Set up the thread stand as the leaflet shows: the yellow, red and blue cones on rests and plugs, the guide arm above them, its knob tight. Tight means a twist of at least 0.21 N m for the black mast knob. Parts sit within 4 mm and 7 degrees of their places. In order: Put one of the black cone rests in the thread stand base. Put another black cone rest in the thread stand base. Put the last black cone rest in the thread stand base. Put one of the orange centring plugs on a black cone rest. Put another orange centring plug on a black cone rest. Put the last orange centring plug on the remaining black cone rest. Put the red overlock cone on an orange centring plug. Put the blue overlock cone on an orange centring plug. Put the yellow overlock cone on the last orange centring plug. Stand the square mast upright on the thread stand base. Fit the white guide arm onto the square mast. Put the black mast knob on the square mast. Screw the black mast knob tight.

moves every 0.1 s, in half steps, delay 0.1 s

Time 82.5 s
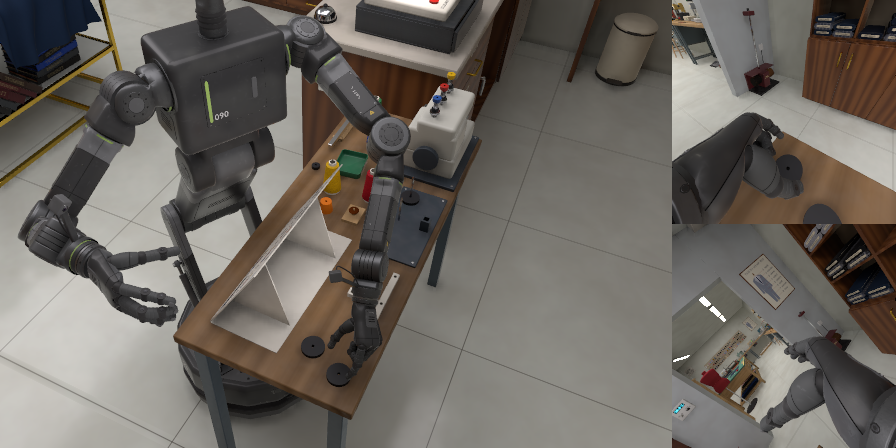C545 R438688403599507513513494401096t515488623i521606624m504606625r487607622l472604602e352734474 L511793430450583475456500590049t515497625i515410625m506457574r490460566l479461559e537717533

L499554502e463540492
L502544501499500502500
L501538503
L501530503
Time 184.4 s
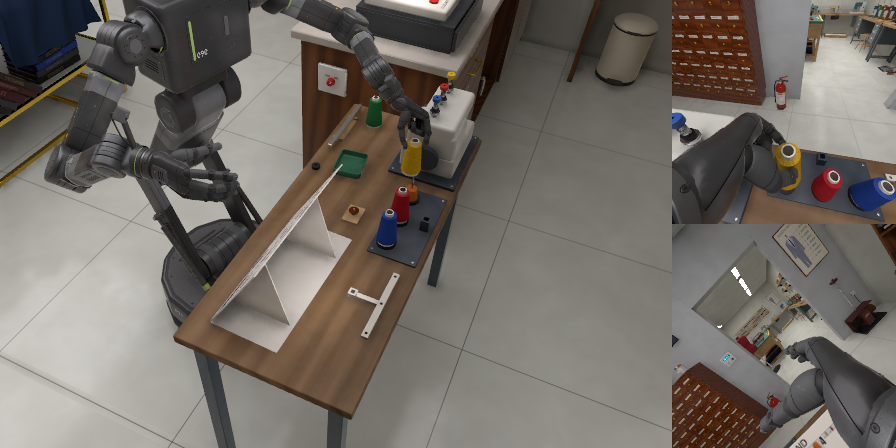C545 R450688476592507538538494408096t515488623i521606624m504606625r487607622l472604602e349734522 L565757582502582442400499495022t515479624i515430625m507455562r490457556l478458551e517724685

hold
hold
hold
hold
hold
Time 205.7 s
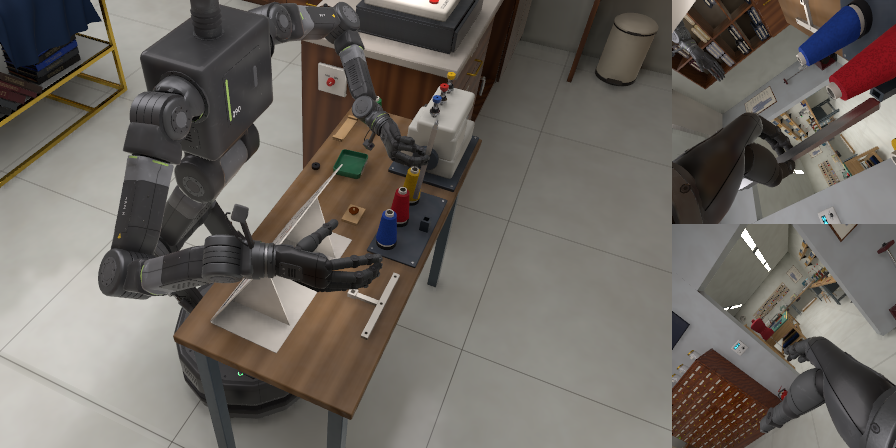C545 R512688424579507560561494421096t515488623i521606624m504606625r487607622l472604602e403734442 L569751556593506465535500594009t515467624i523443625m506443625r490462559l479460553e511714664

L521530454495512488500
L511534478497508491500
L502524492
hold
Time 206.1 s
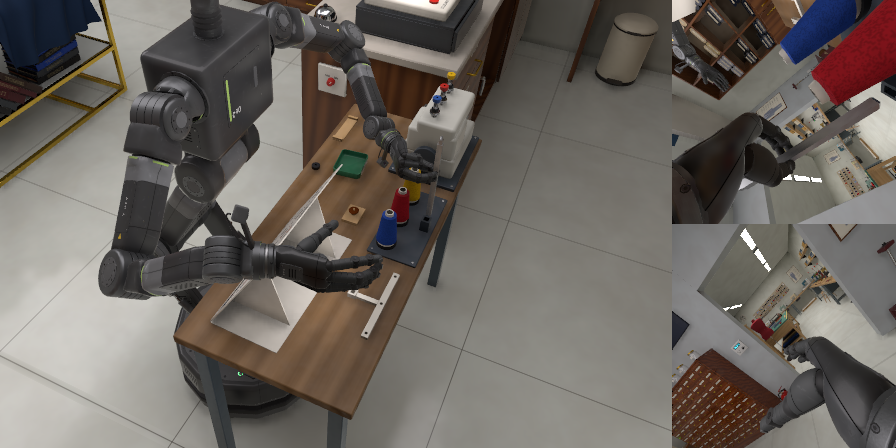C545 R513688424579507560561494421096t515488623i521606624m504606625r487607622l472604602e403734442 L572756549591499459541500591009t515467624i523443625m506443625r490462559l479460553e513721657

L497500501500502500500
L499498502
hold
hold
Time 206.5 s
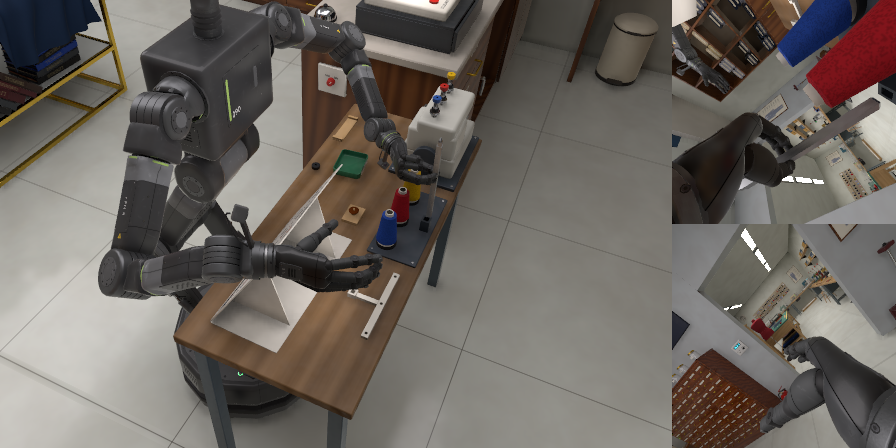C545 R512688424579507560561494421096t515488623i521606624m504606625r487607622l472604602e403733442 L572757549591499458542500591009t515467624i523443625m506443625r490462559l479460553e514721657

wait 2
L497498503
hold
L499498504
hold
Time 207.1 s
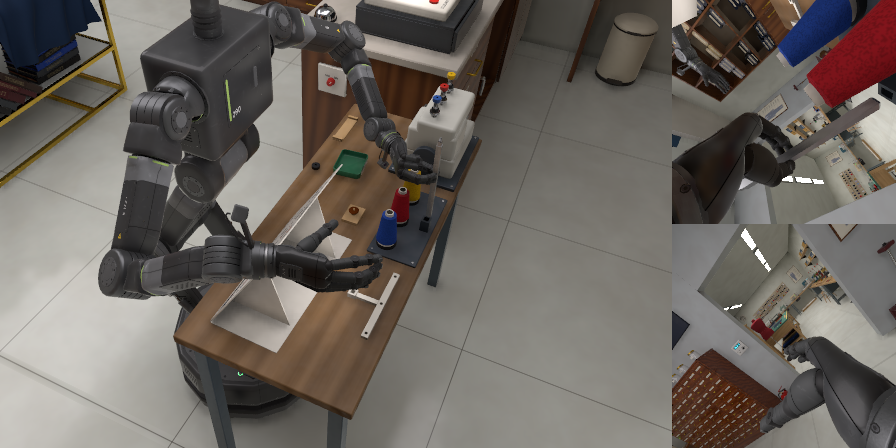C545 R512688424579507560561494421096t515488623i521606624m504606625r487607622l472604602e403734442 L572757550591499458542500591009t515467624i523443625m506443625r490462559l479460553e513720658

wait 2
L500502500
L498506499501500503500
L498508499503502505500
L497508501
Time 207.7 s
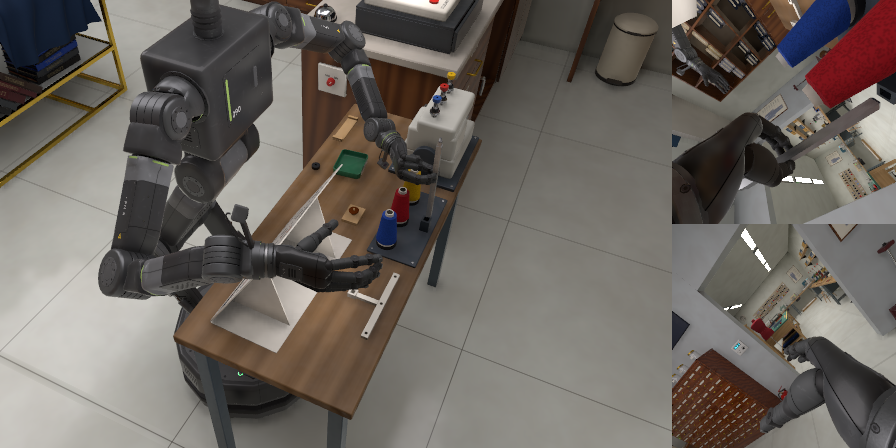C545 R512688424579507560561494421096t515488623i521606624m504606625r487607622l472604602e403734442 L572757550591499458542500591009t515467624i523443625m506443625r490462559l479460553e513721657

L499510502
L497512501
L500510500
L500510500
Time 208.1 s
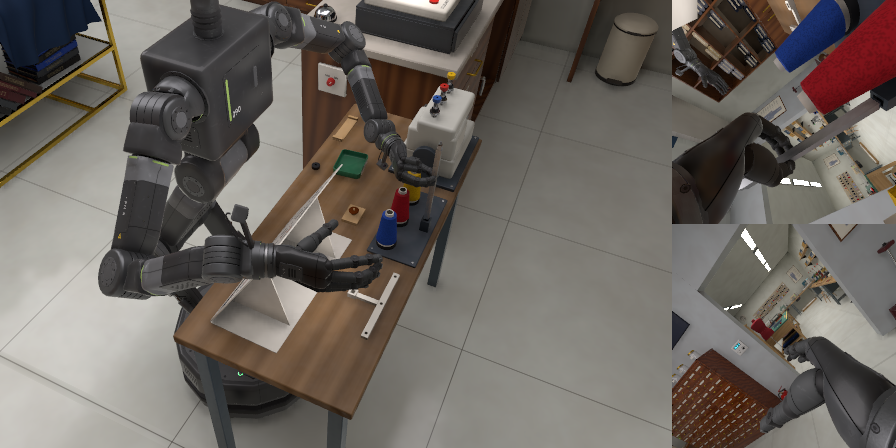C545 R512688424579507560561494421096t515488623i521606624m504606625r487607622l472604602e403734442 L571760550590501457543500590009t515467624i523443625m506443625r490462559l479460553e514721657

L500510500
L499510502
L499510502
L499510502
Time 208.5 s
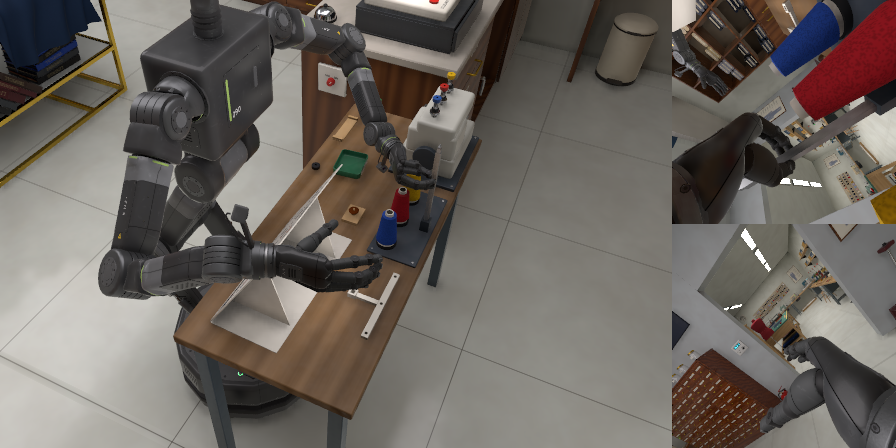C545 R512688424579507560561494421096t515488623i521606624m504606625r487607622l472604602e403734442 L571762550590501457543500590009t515467624i523443625m506443625r490462559l479460553e514722656

L500510500
L500510500
L500510500
L499510502
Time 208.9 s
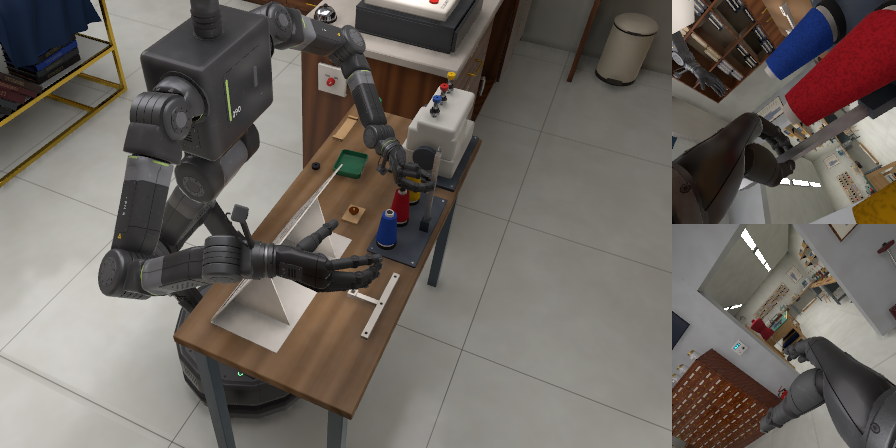C545 R512688424579507560561494421096t515488623i521606624m504606625r487607622l472604602e403734442 L571765550590501457543500590009t515467624i523443625m506443625r490462559l479460553e514723655

L499510502
L499510502
L500510500
L500510500
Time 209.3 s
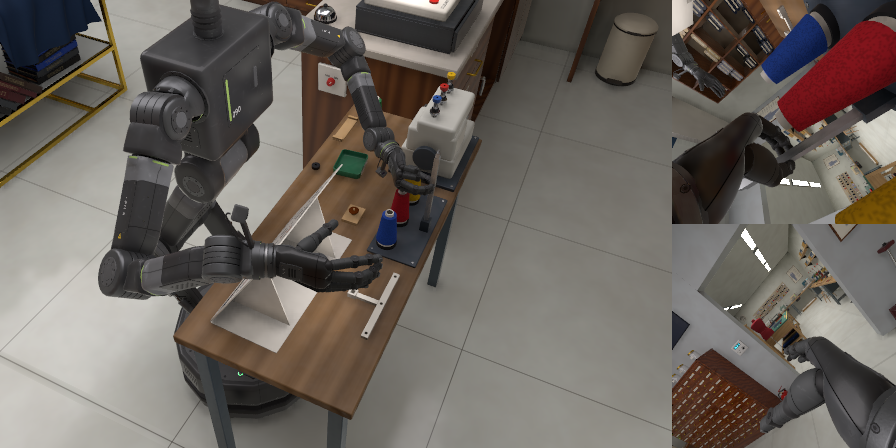C545 R512688424579507560561494421096t515488623i521606624m504606625r487607622l472604602e403734442 L571767550590501457543500590009t515467624i523443625m506443625r490462559l479460553e514724654

L500510500
L499510502
L499508502
hold
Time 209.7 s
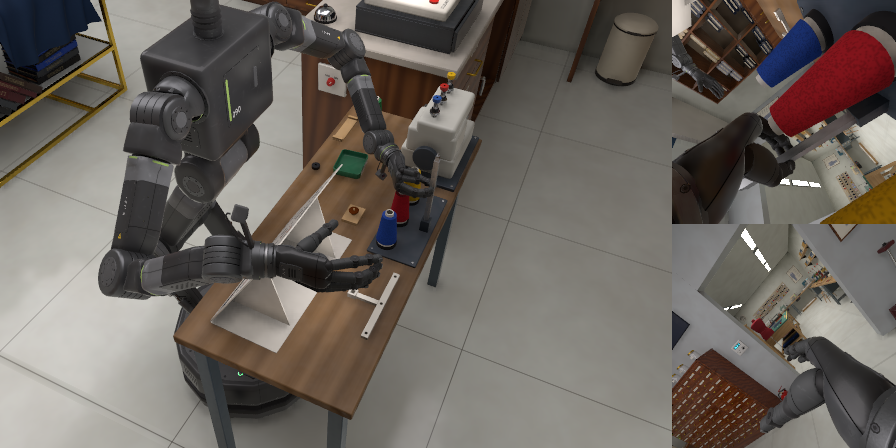C545 R512688424579507560561494421096t515488623i521606624m504606625r487607622l472604602e403734442 L571769550590501457543500590009t515467624i523443625m506443625r490462559l479460553e514725654

hold
L500498500
hold
Lt501486495i499508497m500507497
Lt500495499i500503499m500502499
Lt500501500i500499500m500499500
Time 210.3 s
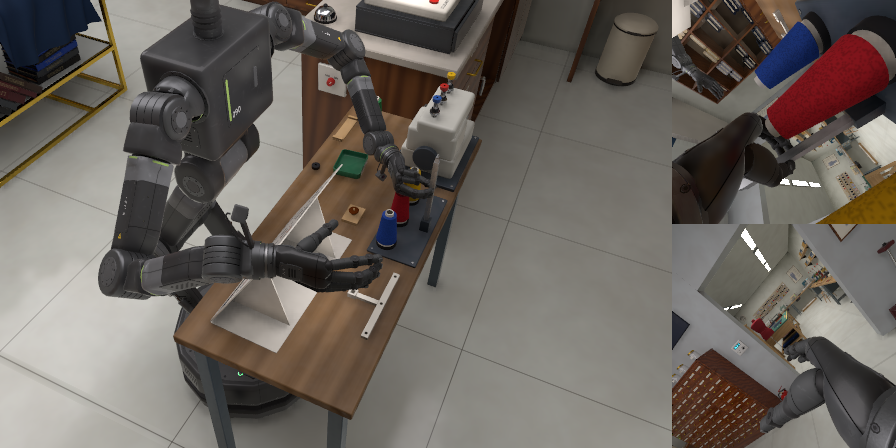C545 R512688424579507560561494421096t515488623i521606624m504606625r487607622l472604602e403734442 L571770550590501457543500590009t515467624i523443625m506443625r490462559l479460553e514725654

Lt500501500i500498500
Lt500501500i499498500m500498500
Lt500502500i500498500m500498500
Lt500505500i500493500m500493500r500500501l500500501
Lt500509500i500489500m500489500r500500502l500501502
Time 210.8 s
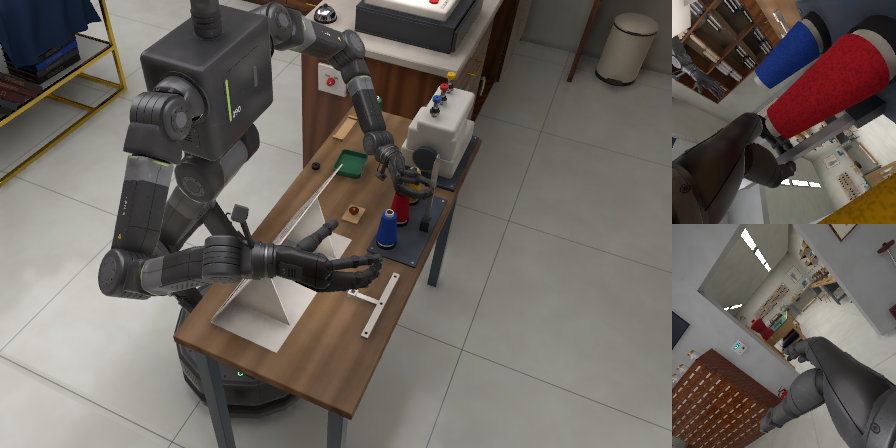C545 R512688424579507560561494421096t515488623i521606624m504606625r487607622l472604602e403734442 L571770550590501457543500590014t515470624i523441625m506441625r490462559l479460553e514725654

Lt500506500r500499505l500501505
Li500495500r500499504
hold
Lr500499501l501500502
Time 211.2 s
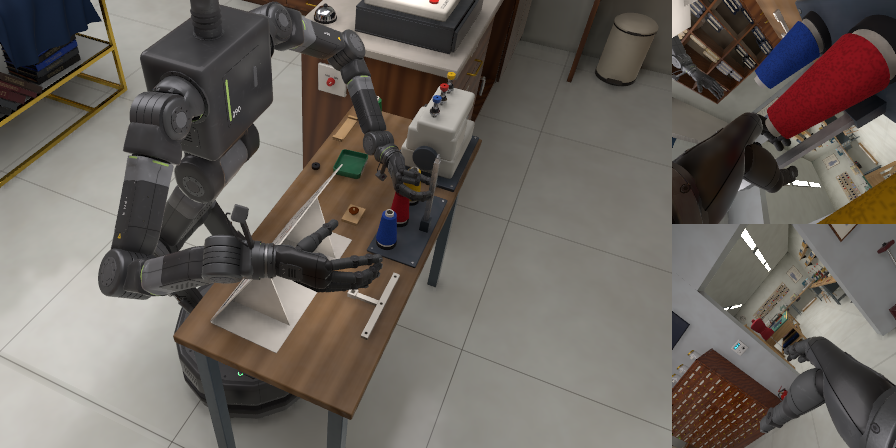C545 R512688424579507560561494421096t515488623i521606624m504606625r487607622l472604602e403734442 L571770550590501457543500590032t515477624i523430625m506430625r490461563l478461557e514725654

Lr500499501
Lr500499501
Lr500499501
Lr500499501
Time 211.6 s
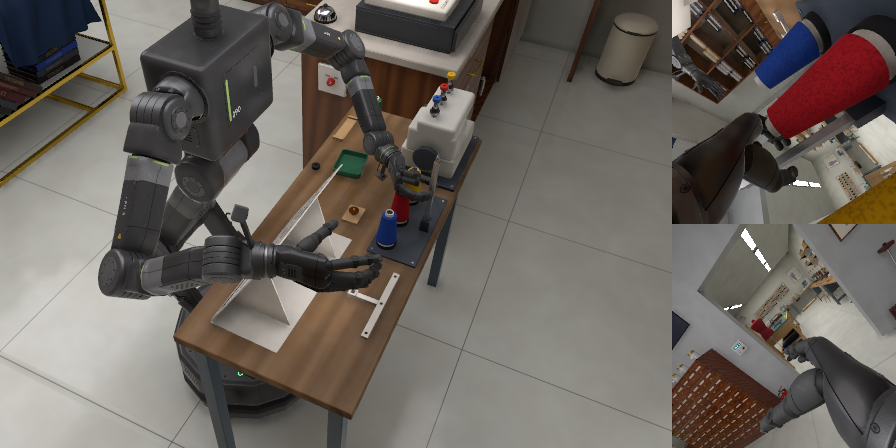C545 R512688424579507560561494421096t515488623i521606624m504606625r487607622l472604602e403734442 L571770550590501457543500590032t515477624i523430625m506430625r490460565l479461559e514725654

Lr500500501
hold
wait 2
L474486515505500512500t500505500i500495500m500495500e494478525
L447472527505500523500e482462549
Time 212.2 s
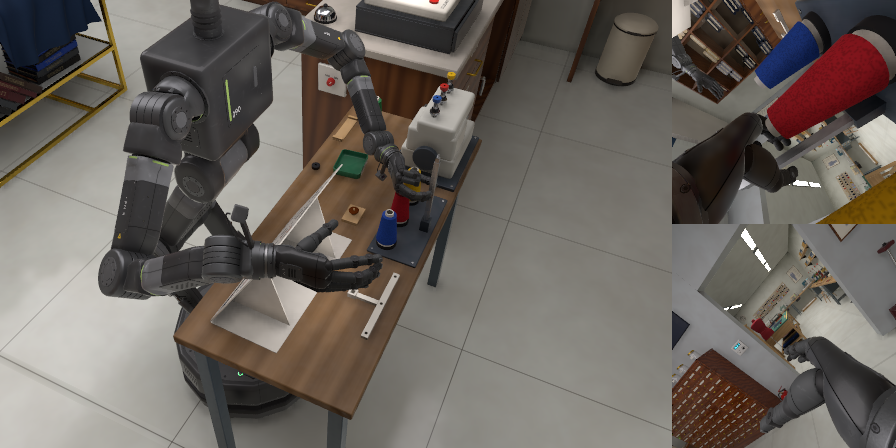C545 R513688423579507560561494421096t515488623i521606624m504606625r487607622l472604602e403734442 L570769550590504457543500590034t515478624i523429625m506429625r490460566l479461559e513724655

L436462534500500532500
L441460532491502535500
L452458531486502537500
L458454533486504537500
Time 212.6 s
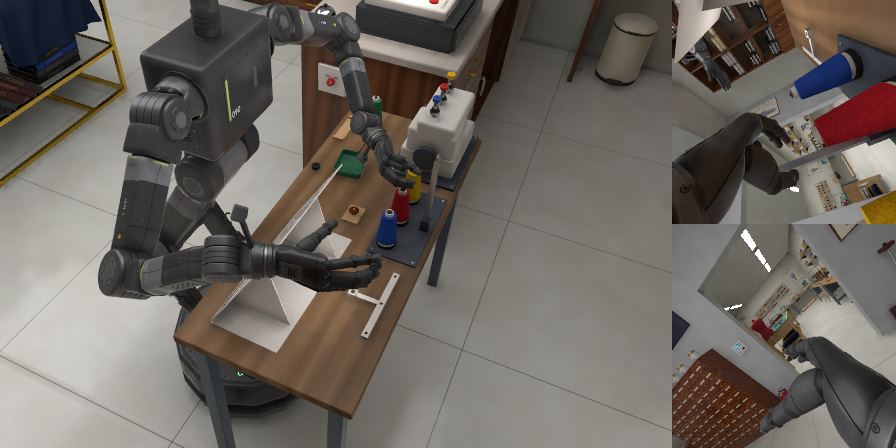C545 R512688424579507560561494421096t515488623i521606624m504606625r487607622l472604602e403734442 L559763556587521456542511590042t515482624i523425625m506425625r490460566l479461559e510717663

L462452532488504538500
L464448533488506538500
L465446531490508539500
L467442529490508537500
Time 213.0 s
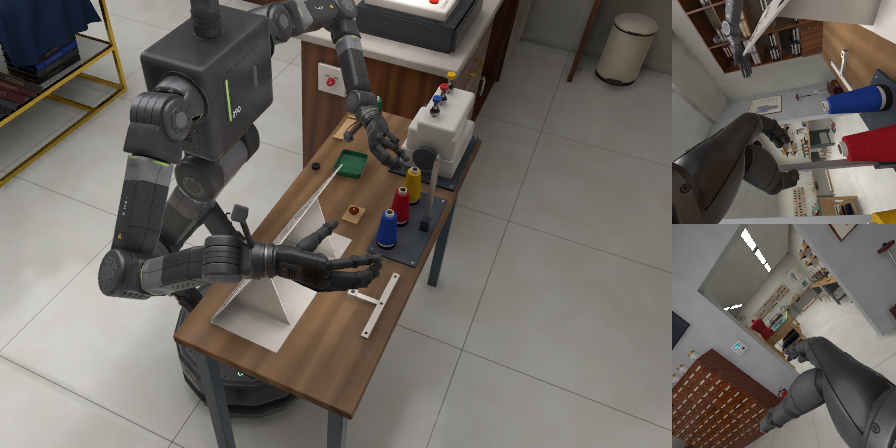C545 R512688424579507560561494421096t515488623i521606624m504606625r487607622l472604602e403734442 L550753563576542450539532586042t515482624i523425625m506425625r490460566l479461559e506700673

L468438528492510537500
L471436524492512537500
L475440513495512534500
L479446500496512530500
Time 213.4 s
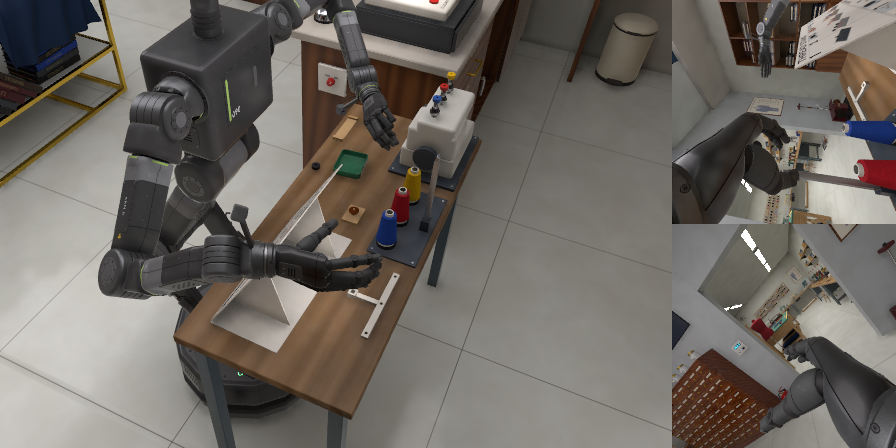C545 R512688424579507560561494421096t515488623i521606624m504606625r487607622l472604602e403734442 L544742568561555443536544582042t515482624i523425625m506425625r490460566l479461559e502688678

L488462477500512527500
L498482460500510525500
L508500448501510523500
L511510445503510522500
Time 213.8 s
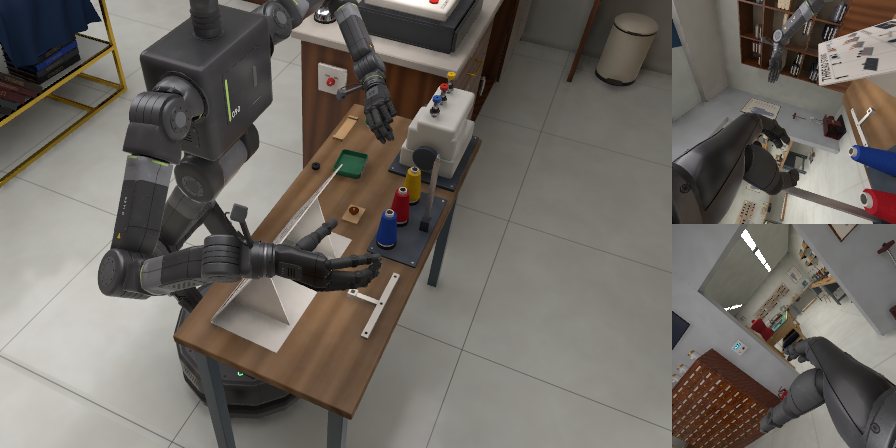C545 R512688424579507560561494421096t515488623i521606624m504606625r487607622l472604602e403734442 L541736562546564439534551579042t515482624i523425625m506425625r490460566l479461559e502686678

L514516444505512523500
L513526433509514524500
L516538419513518525500
L514548406519520525500e603496397
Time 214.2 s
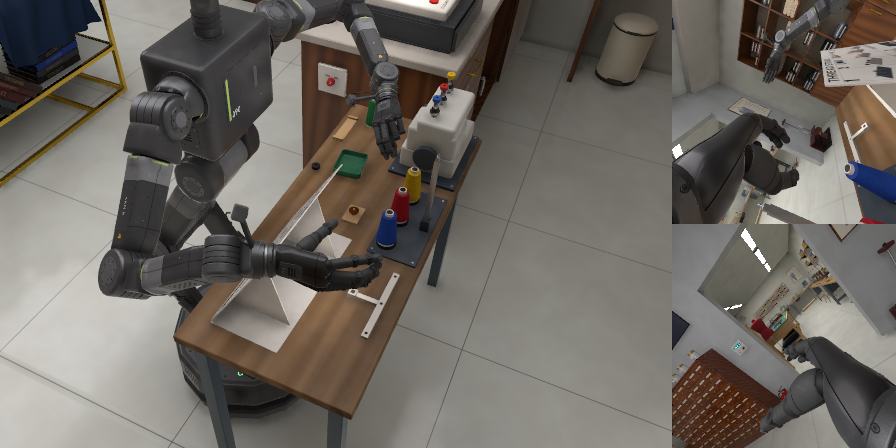C545 R512688424579507560561494421096t515488623i521606624m504606625r487607622l472604602e403734442 L543742547527575439533552578042t515482624i523425625m506425625r490460566l479461559e518695665

L512554399524520524500e603486378
L506556397529518520500
L497560398531516516500
L488562401534514513500
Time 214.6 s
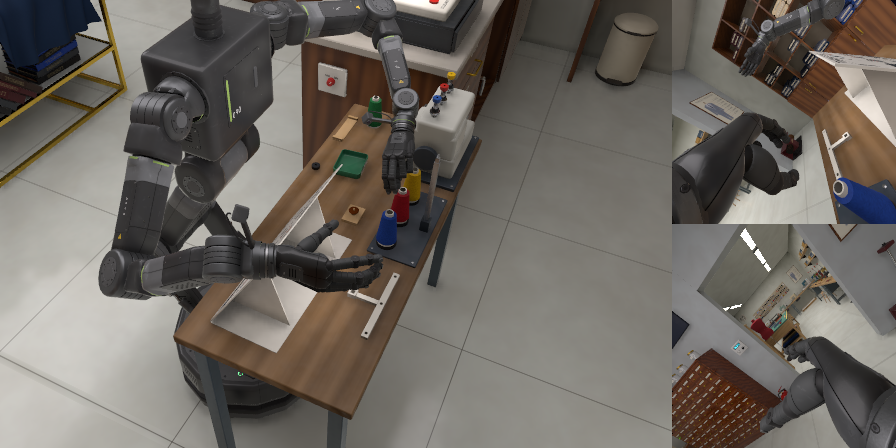C545 R513688424579507560561494421096t515488623i521606624m504606625r487607622l472604602e403734442 L544753529509586450536544582042t515482624i523425625m506425625r490460566l479461559e533693646

L476564406534510511500
L466562409534508507500
L455564412532506504500
L447564418531506502500
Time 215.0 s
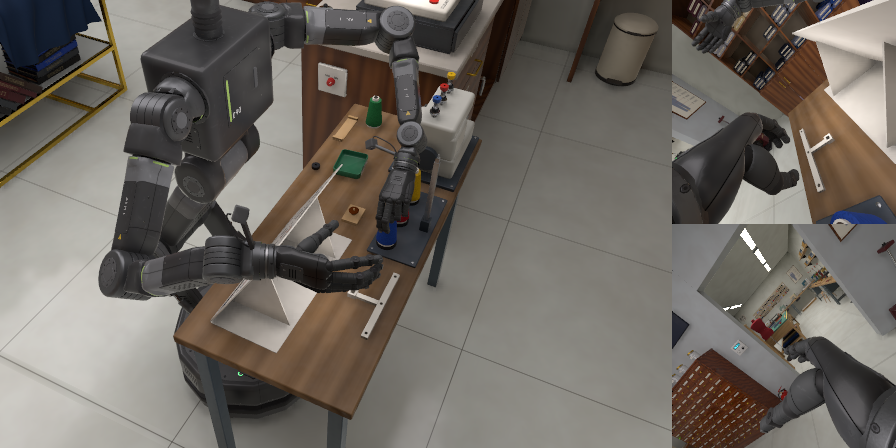C545 R513688423579507560561494421096t515488623i521606624m504606625r487607622l472604602e403734442 L538769508498597474540524588042t515482624i523425625m506425625r490460566l479461559e544686606

L439566423531504502500
L436566431527502500500
L432568436525502500500
L440564451519502500500
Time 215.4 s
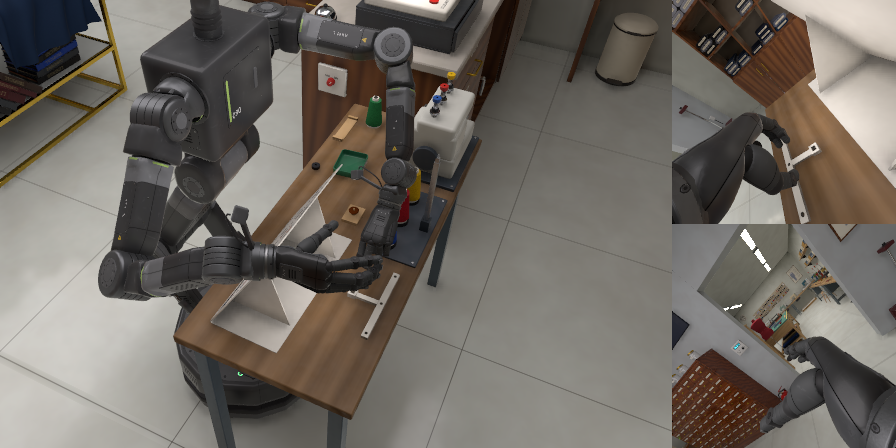C545 R513688423579507560561494421096t515488623i521606624m504606625r487607622l472604602e402734442 L526783494497600494543506590042t515482624i523425625m506425625r490460566l479461559e539686576

L457554469513500498500e467532433
L475536486507500498500e480530464
L490516497
L497502501500500500500
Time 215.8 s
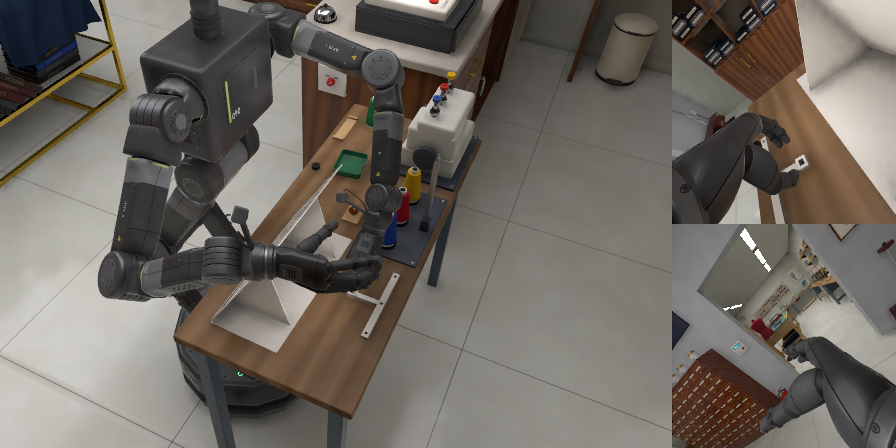C545 R513688423579507560561494421096t515488623i521606624m504606625r487607622l472604602e403734442 L519792489497600501543500590042t515482624i523425625m506425625r490460566l479461559e534691567

hold
hold
L499520502
L499542502499500497500e493548502
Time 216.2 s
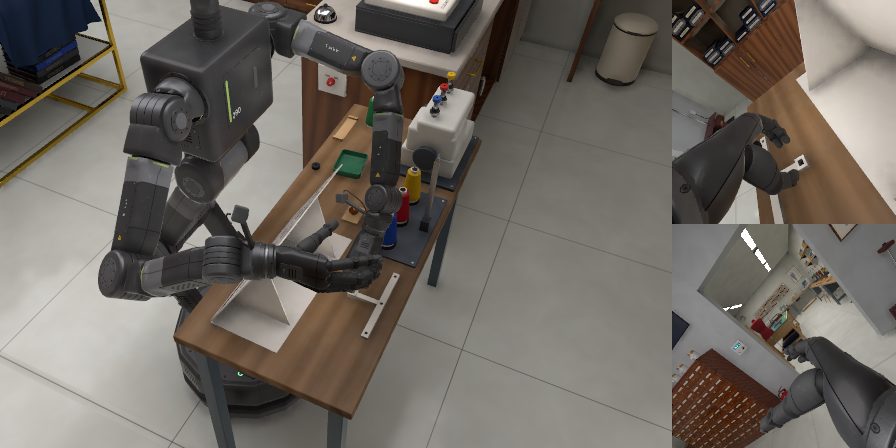C545 R513688423579507560561494421096t515488623i521606624m504606625r487607622l472604602e403734442 L520792489497600501543500590042t515482624i523425625m506425625r490460566l479461559e534692567

L499552504e492560506
L501546504e491556508
L501538504e491550508
L499530502e490542505
